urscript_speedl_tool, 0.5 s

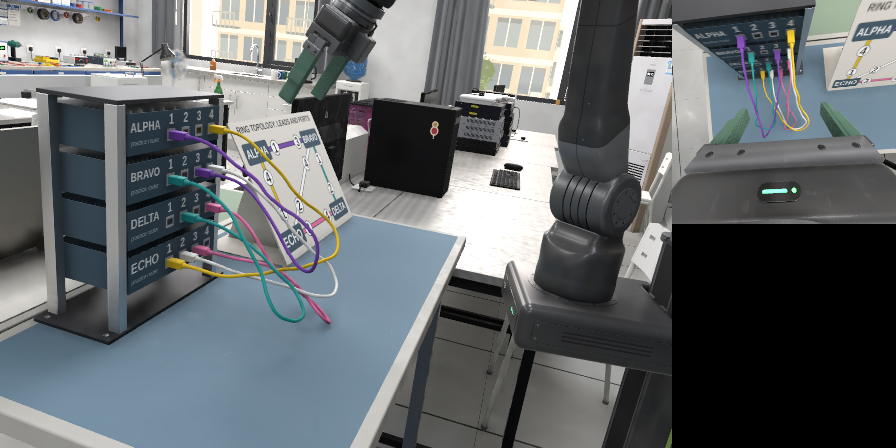R -38 56 812, -45 88 17, 35 0 94, 104. Camera 414, 3 29 96, 99 -11 0

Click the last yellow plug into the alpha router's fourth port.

speedl(in_tool([0.003, 0.000, 0.001, 0.00, 0.01, 0.00]), a=5)
rq_move(0)
